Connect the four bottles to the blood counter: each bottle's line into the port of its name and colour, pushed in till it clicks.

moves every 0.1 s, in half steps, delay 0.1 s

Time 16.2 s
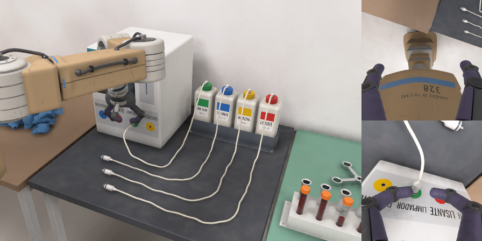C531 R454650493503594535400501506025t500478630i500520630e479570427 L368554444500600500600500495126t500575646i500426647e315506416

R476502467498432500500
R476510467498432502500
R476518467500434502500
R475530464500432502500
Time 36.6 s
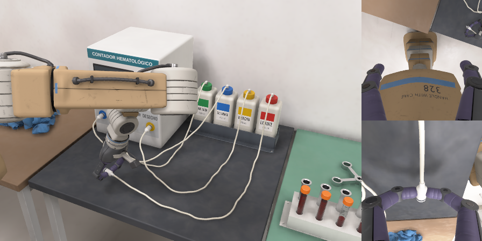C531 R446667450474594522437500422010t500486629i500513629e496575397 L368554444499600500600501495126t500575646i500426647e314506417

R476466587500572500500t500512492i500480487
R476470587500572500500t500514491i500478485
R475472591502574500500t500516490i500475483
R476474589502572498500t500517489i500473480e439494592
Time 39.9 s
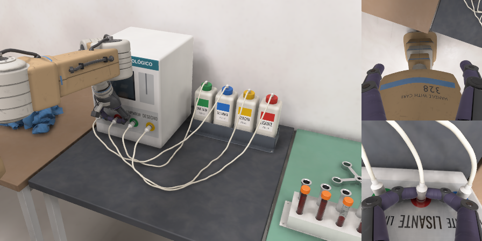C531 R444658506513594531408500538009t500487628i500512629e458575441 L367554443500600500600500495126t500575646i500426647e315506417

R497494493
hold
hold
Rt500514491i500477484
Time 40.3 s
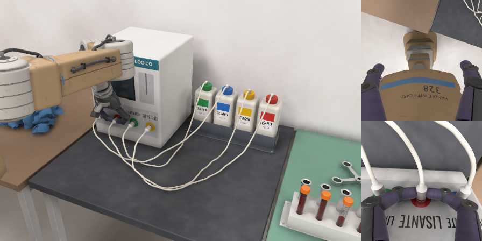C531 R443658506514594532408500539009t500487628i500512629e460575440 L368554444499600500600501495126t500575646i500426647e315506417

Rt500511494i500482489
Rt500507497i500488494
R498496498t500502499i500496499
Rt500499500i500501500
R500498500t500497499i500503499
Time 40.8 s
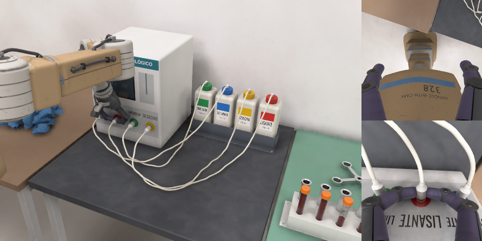C531 R443658506514594532408500539011t500486629i500513630e460575440 L367554444499600500600500495126t500575646i500426647e315506416

R498494498t500500499i500500499
R495482493t500498500i500501500
R493468484t500495500i500505500
R493454474t500495501i500506501
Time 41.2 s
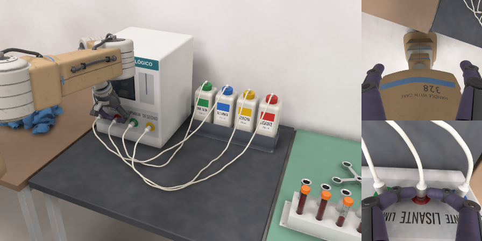C531 R443656506514594532408500539015t500483629i500515630e460575440 L368554444499600500600501495126t500575646i500426647e315506417

R493440466t500494501i500507501e517458495
R493426452t500487503i500517505e525436489
R496414438t500484508i500518509e531418480 Le504498503
R498412430t500487507e530414473
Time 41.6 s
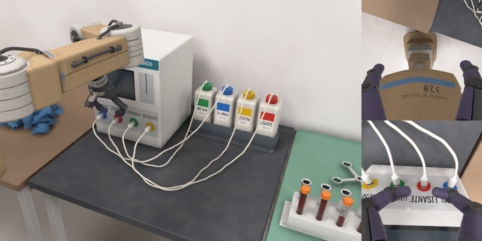C531 R442643498514594533408500539038t500472631i500527633e465566438 L367554444500600500600500495126t500575646i500426647e315506416

R498414428t500493505i500507504e522416472
R499428443e513430474
R499446457e506444479
R498472477
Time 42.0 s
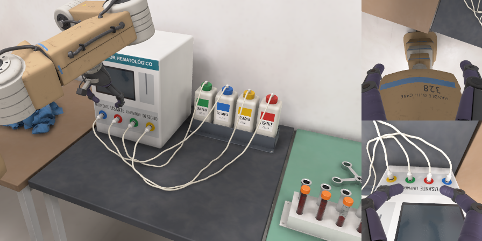C531 R442628485514593533408500539059t500462638i500537639e471549431 L367554444499600500600501495126t500575646i500426647e315506416

hold
Rt500499500
hold
hold
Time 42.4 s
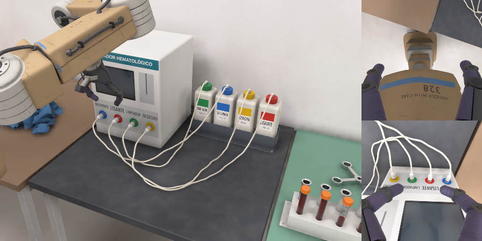C531 R442626483514594532408500539059t500462638i500538639e472546430 L368554444500600500600500495126t500575646i500426647e315506417

hold
R497496495
hold
hold
hold
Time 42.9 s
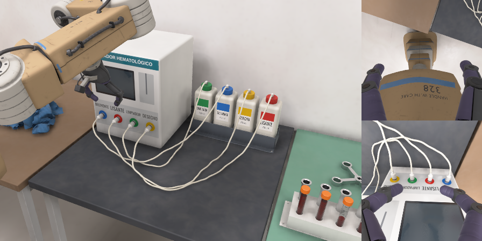C531 R442626483514594532408500539060t500461638i500538639e472546430 L368554444499600500600501495126t500575646i500426647e315506416

R496496497
hold
hold
hold
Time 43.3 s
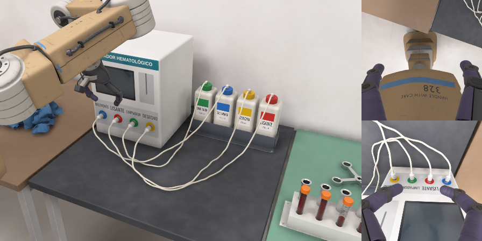C531 R442626483514594532408500539060t500461638i500538639e472545430 L368554444499600500600501495126t500575646i500426647e315506416

hold
hold
hold
hold
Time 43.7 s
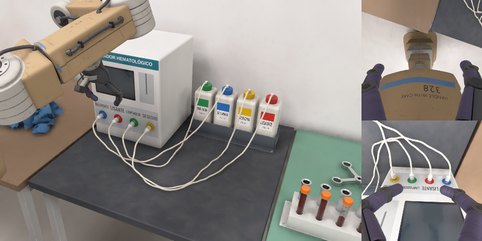C531 R442626483514594532408500539060t500461638i500538639e472545430 L368554444499600500600501495126t500575646i500426647e315506416

done
